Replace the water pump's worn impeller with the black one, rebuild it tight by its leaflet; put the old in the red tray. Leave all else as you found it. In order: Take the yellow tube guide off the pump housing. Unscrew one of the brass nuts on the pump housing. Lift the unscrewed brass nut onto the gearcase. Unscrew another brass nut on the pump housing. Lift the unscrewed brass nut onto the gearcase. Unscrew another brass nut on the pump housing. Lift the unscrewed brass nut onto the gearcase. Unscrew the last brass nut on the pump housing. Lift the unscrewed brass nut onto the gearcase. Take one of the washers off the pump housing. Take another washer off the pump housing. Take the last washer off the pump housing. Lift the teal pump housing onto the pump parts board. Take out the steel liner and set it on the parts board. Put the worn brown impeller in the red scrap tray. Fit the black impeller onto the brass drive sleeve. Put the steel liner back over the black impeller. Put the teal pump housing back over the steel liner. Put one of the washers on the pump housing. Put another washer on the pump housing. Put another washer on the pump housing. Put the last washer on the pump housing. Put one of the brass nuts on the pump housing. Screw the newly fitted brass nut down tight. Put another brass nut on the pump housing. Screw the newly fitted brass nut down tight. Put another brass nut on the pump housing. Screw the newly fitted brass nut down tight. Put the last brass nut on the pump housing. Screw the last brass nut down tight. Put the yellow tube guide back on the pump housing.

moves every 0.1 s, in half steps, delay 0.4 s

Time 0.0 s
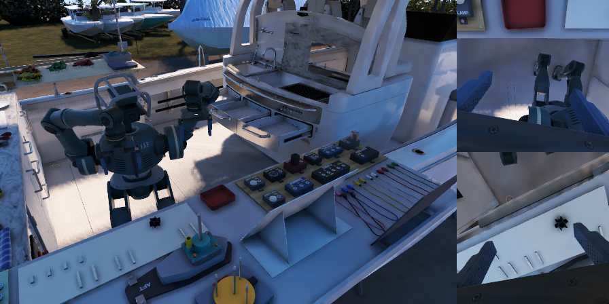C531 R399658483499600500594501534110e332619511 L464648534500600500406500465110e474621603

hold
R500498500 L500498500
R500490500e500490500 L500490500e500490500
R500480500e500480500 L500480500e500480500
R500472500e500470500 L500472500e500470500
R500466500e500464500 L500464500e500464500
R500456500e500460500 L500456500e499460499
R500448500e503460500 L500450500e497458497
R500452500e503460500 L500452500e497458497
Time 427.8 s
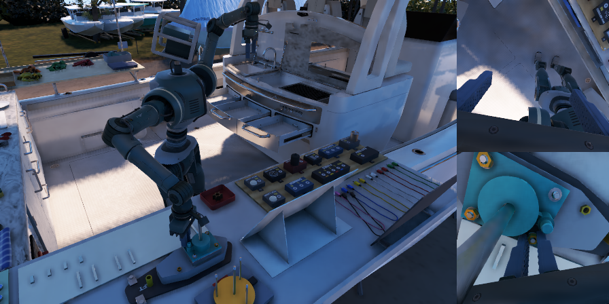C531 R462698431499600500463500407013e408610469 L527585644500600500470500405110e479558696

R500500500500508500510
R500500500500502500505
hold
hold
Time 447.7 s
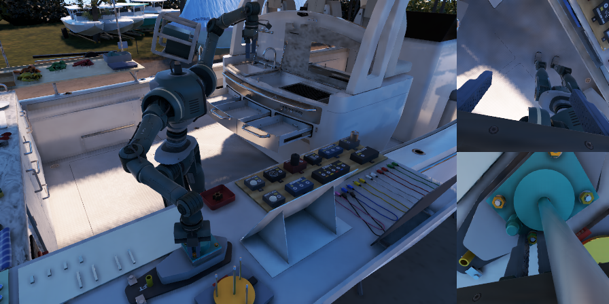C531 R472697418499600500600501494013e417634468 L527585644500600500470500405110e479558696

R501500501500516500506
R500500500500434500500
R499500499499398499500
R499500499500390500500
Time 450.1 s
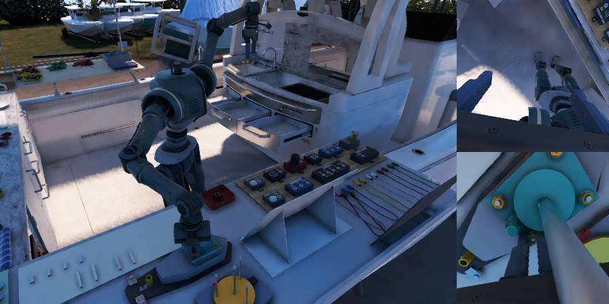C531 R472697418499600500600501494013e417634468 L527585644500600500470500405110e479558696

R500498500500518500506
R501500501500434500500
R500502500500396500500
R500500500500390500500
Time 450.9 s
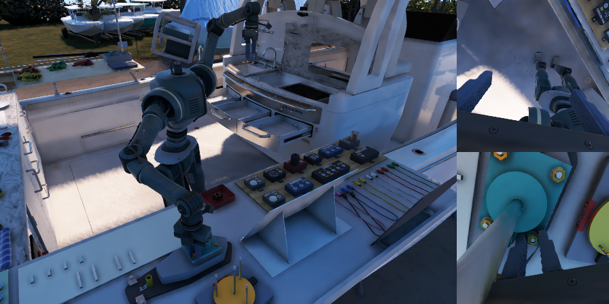C531 R472697418499600500598501480018e417634468 L527585644500600500470500405110e479558696

R501500499500602500500
R501500499500610500496
R500500500500610500500
R500500500499602499500
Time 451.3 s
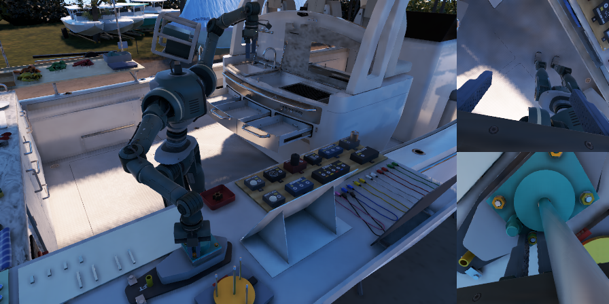C531 R472697418499600500600501495013e417634468 L527585644500600500470500405110e479558696

R500500500500564500500
R500500500500522500500
hold
hold
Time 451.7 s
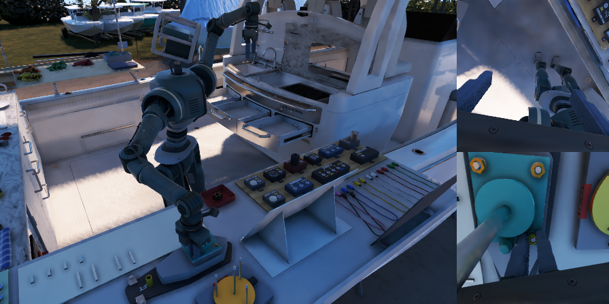C531 R472697418499600500565501424012e417634468 L527585644500600500470500405110e479558696

R500500500500452500510
R500500500500406500506
R501500499500392500500
R500500500500392500500
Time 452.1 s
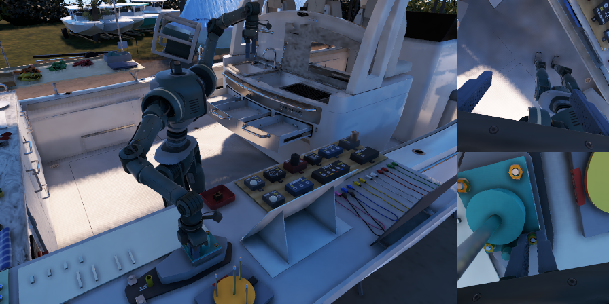C531 R472697418499600500557501418012e417634468 L527585644500600500470500405110e479558696

R500500500500390500500
R500500500500406500491
R500500500500484500500
R501500501500566500500
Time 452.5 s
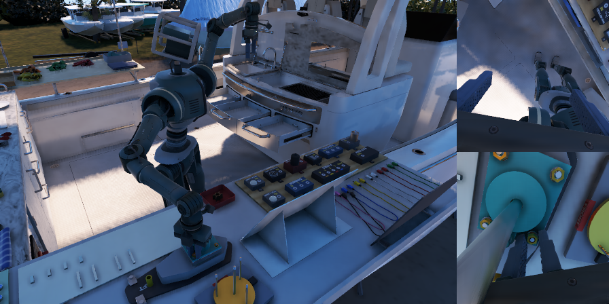C531 R472697418499600500598501480018e417634468 L527585644500600500470500405110e479558696

R501500501500602500500
R501500501500610500496
R501500501500610500500
R501500501500594500510
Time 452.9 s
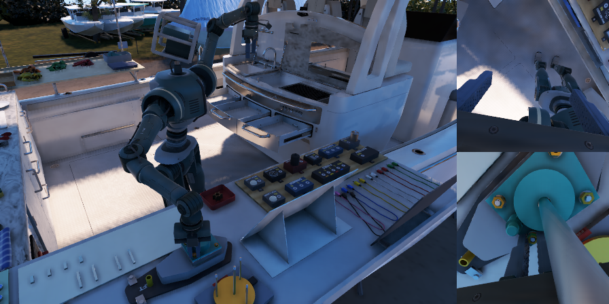C531 R472697418499600500600501494012e417634468 L527585644500600500470500405110e479558696

R501500501500516500506
R501500501500434500500
R500500500500398500500
R499500499501390499500
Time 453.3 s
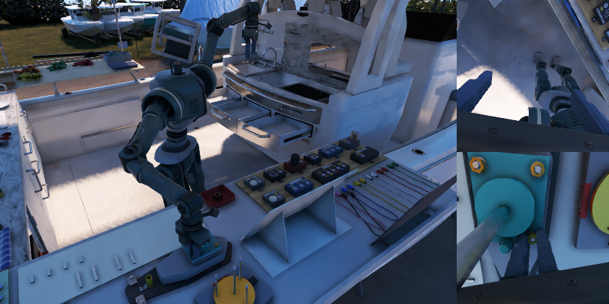C531 R472697418499600500566501425014e417634468 L527585644500600500470500405110e479558696

R499500499501390499500
R500500500500406500491
R500500500499484501500
R501498499500566500500
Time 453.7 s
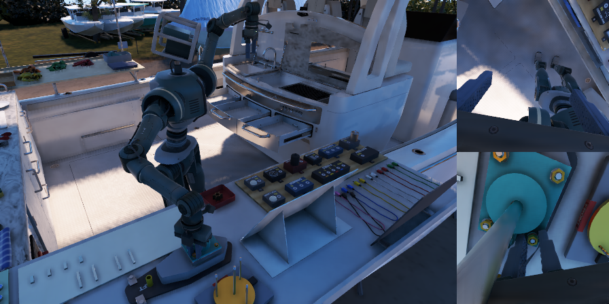C531 R472697418499600500598501480018e417634468 L527585644500600500470500405110e479558696

R501498499500602500500
R501498499500610500496e501508501
R501498499500610500500
R501498499499594499510
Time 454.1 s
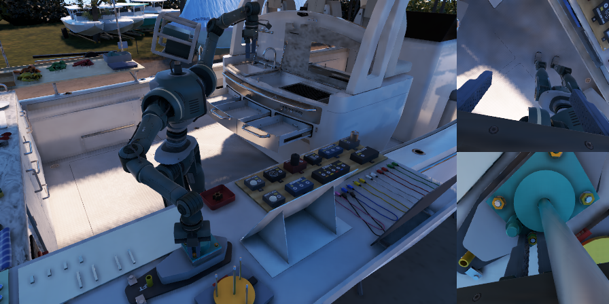C531 R472698418499600500600501494012e417634468 L527585644500600500470500405110e479558696

R501498499499516499506
R500500500500434500500
R499502501500398500500
R499502501500390500500
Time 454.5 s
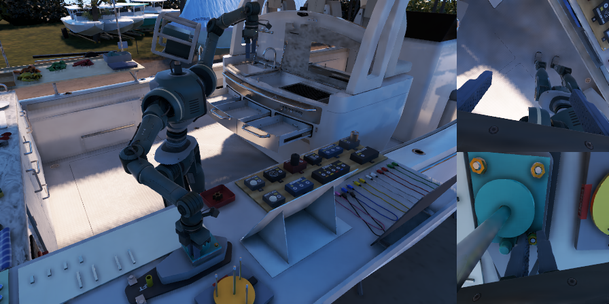C531 R472697418500600500566500425018e417635468 L527585644500600500470500405110e479558696

R500500500500390500500
R501500499500406500491
R500500500500484500500
R501500501500566500500
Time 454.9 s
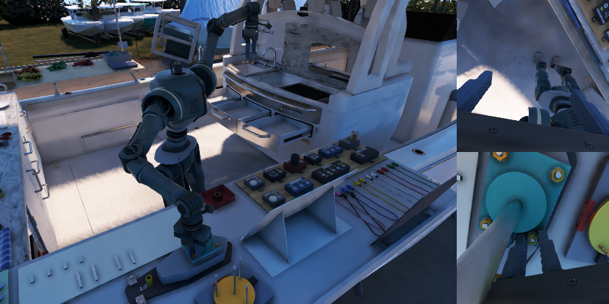C531 R472698418500600500598500480018e417634468 L527585644500600500470500405110e479558696

R501500501500602500500
R501500501500610500496
R501500501500610500500
R501500501500594500510
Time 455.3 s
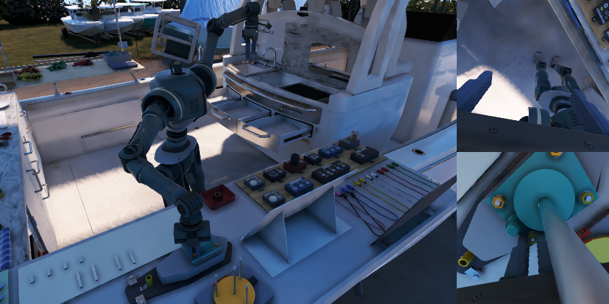C531 R472697418499600500600501494012e417634468 L527585644500600500470500405110e479558696

R501500501500516500506
R500500500500434500500
R500500497500398500500
R499500499500390500500
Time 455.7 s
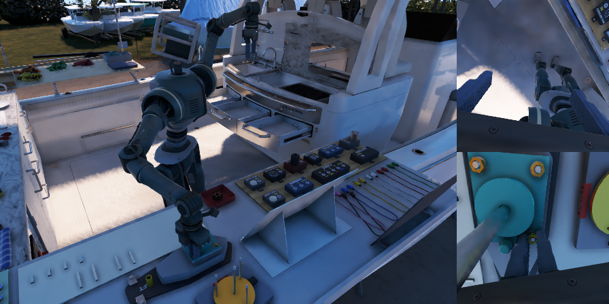C531 R472697418499600500566500425017e417634468 L527585644500600500470500405110e479558696

R500500500500390500500
R500500500500406500491
R500500500500484500500
R501500501500566500500
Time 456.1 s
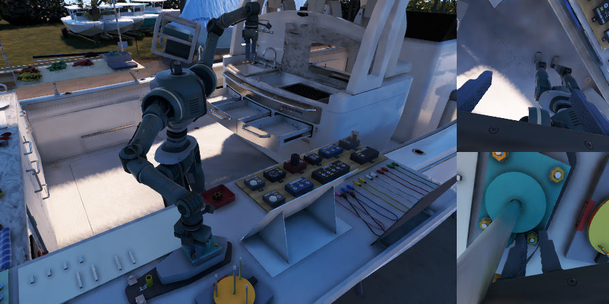C531 R472697418499600500598501480018e417634468 L527585644500600500470500405110e479558696

R501500501500602500500
R501500501500608500496
R501500501500610500500
R503500500500594500510
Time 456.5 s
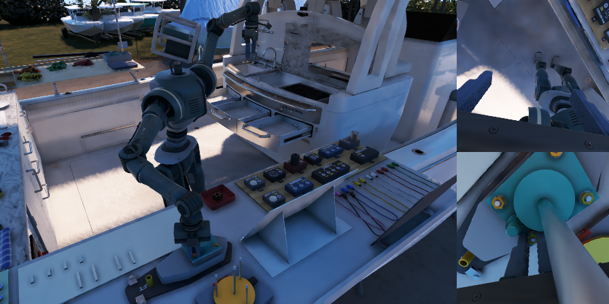C531 R472697418499600500600501494012e417634468 L527585644500600500470500405110e479558696

R503500500500516500506
R500500500500434500500
R499500499500398500500
R499500499500390500500
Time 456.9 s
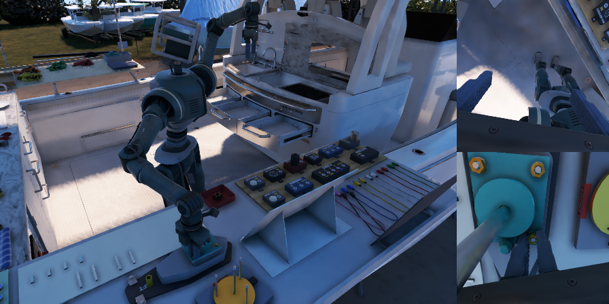C531 R472697418499600500566501425015e417634468 L527585644500600500470500405110e479558696

R500500500500390500500
R500500500500406500491
R500500500500484500500
R500500500500566500500
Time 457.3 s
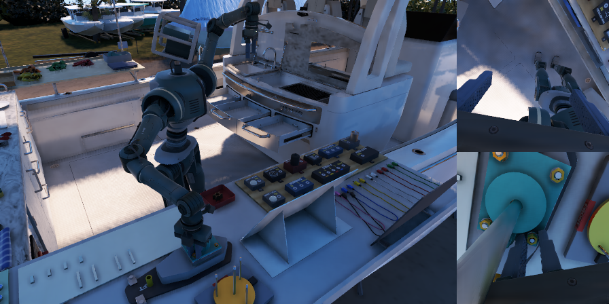C531 R472698418499600500598501480018e417634468 L527585644500600500470500405110e479558696

R501500501500602500500
R501500501500610500496e501510501
R503500500500610500500
R503500500500594500510
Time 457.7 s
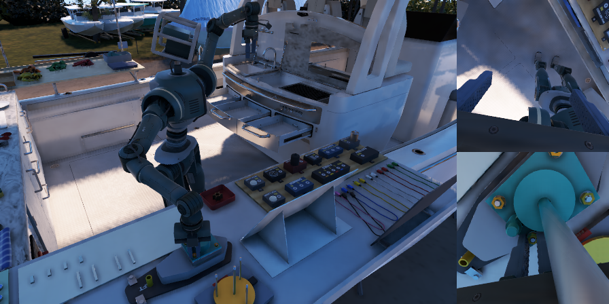C531 R472698418499600500600501494012e417634468 L527585644500600500470500405110e479558696

R503500500500516497506
R500500500501434499500
R497500500500398500500
R500500500500390500500
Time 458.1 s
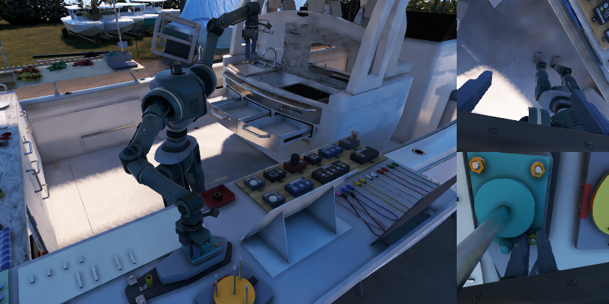C531 R472698418499600500566501425015e418635468 L527585644500600500470500405110e479558696

R500500500500390500500
R500500500500406500491
R500500500500484500500
R501500499500566500500
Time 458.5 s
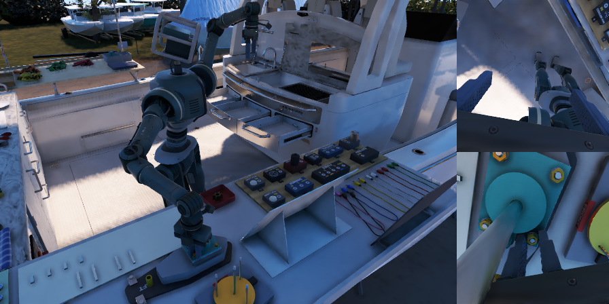C531 R472697418499600500598501480018e417635468 L527585644500600500470500405110e479558696

R501500499500602500500
R501500499500610500496
R501500499500610500500
R501500499499602501500
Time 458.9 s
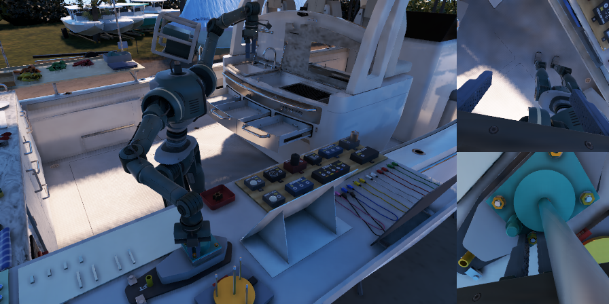C531 R472698418499600500600501494012e417635468 L527585644500600500470500405110e479558696

R500500500497562500500
R500500500499522499500
hold
hold
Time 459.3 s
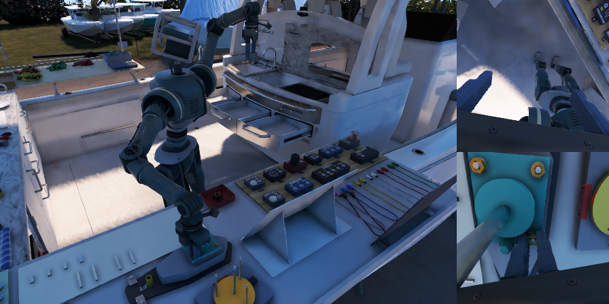C531 R472698418499600500564501423012e418635468 L527585644500600500470500405110e479558696

R503500500500452500510
R500500500500406500506
R500500500500392500500
R500500500500390500500
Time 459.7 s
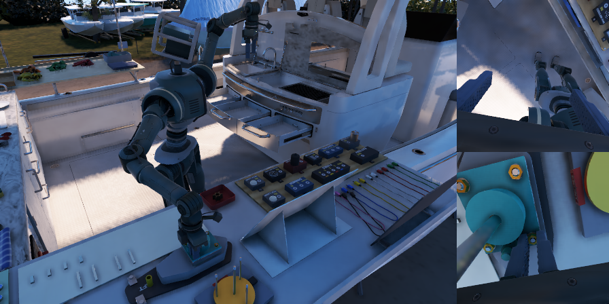C531 R472698418499600500557500418012e417635468 L527585644500600500470500405110e479558696

R500500500500390500500
R500500500500406500491
R500500500500484500500
R501500499500566500500
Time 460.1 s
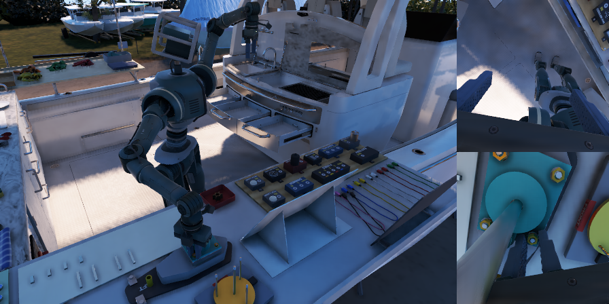C531 R472698418499600500598501480018e417634468 L527585644500600500470500405110e479558696

R501500499500602500500
R501498499500610500496
R503498500500610500500
R503498500500594500510
